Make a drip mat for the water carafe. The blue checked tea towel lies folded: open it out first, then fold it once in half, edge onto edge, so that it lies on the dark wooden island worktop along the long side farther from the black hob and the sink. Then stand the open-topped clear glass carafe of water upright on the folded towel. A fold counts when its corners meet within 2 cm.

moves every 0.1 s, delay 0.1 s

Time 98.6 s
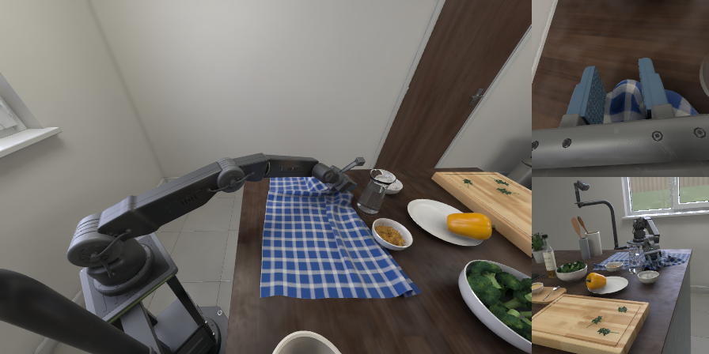C537 R586618394575553540539514409040

R500493500
R499485500500500501520
R492479499499500505500
R482478496497501510540
R471476492495502515540
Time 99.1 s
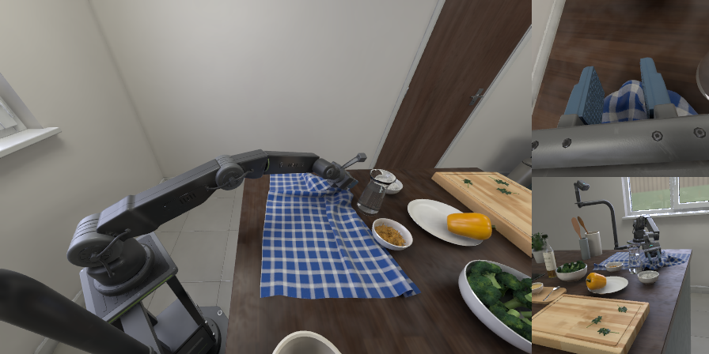C537 R584611393572557539538515409040

R464476487495505521540
R459479482495512528540
R456486477494519535536
R453491473493522537500
R452493470494523535500
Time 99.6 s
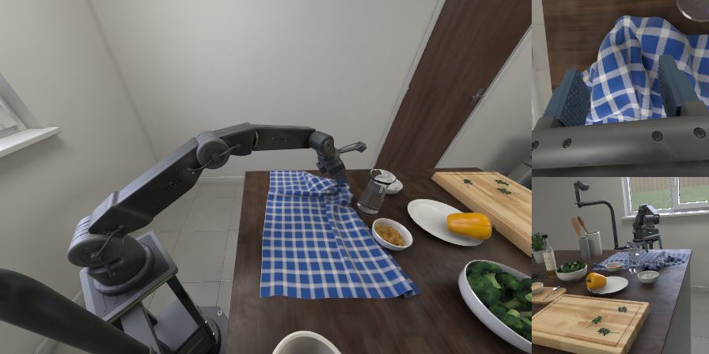C537 R564601384543588521510518402080

R458495469498529527500
R465498470501537518500
R470500470501542512500
R473501469501544509500
R474502468501545508500
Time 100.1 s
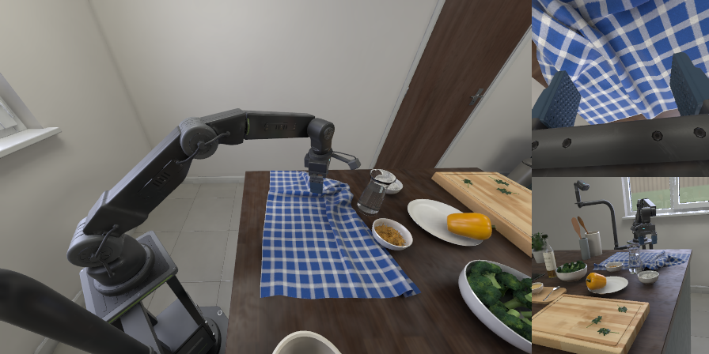C537 R545599369514599504447511416094

R473503467501545507500
R473503466501544507500
R473504467502544507500
R474505466502545506500
R475507466501545504500
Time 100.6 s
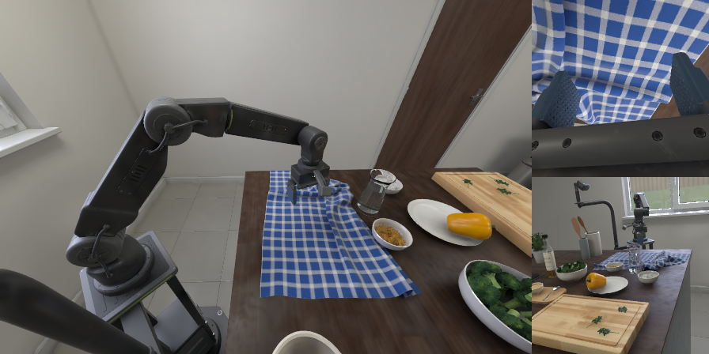C537 R531601351503600500402503481094

R476508465500545503500
R477510465500545501500
R477511465500545500500
R477511464500545500500
R477511463500545501500
